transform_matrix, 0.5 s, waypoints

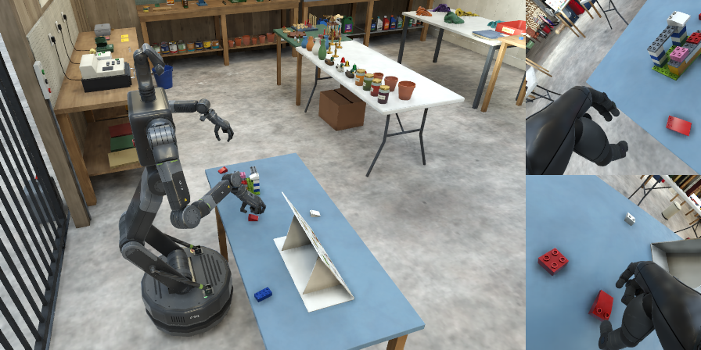R 367 -207 39, -7 2 -100, 94 -34 -8, 37, tips 15 11 113, 15 82 114, 6 44 74, -10 40 66, -22 39 59. L 361 340 172, 0 0 -100, -91 42 0, 41, tips 15 -19 124, 24 -74 125, 6 -75 125, -10 -40 66, -21 -39 60. Base. Camera -13 -1640 1260, 24 79 -56, 95 -31 -3
right matrix: 0.336 0.939 -0.074 0.367 0.942 -0.335 0.023 -0.207 -0.003 -0.077 -0.997 0.039; gripper: 0.037; thumb: 0.015 0.011 0.113; index: 0.015 0.082 0.114; middle: 0.006 0.044 0.074; ring: -0.010 0.040 0.066; little: -0.022 0.039 0.059
left matrix: -0.424 -0.906 0.000 0.361 -0.906 0.424 -0.003 0.340 0.002 -0.001 -1.000 0.172; gripper: 0.041; thumb: 0.015 -0.019 0.124; index: 0.024 -0.074 0.125; middle: 0.006 -0.075 0.125; ring: -0.010 -0.040 0.066; little: -0.021 -0.039 0.060
base: 0.000 0.000 0.000

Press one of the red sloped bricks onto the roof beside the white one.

right matrix: 0.344 0.936 -0.073 0.367 0.939 -0.344 0.023 -0.207 -0.003 -0.077 -0.997 0.010; middle: 0.006 0.044 0.075; little: -0.021 0.039 0.060
left matrix: -0.424 -0.906 -0.001 0.361 -0.906 0.424 -0.003 0.339 0.003 0.000 -1.000 0.172; index: 0.024 -0.075 0.125
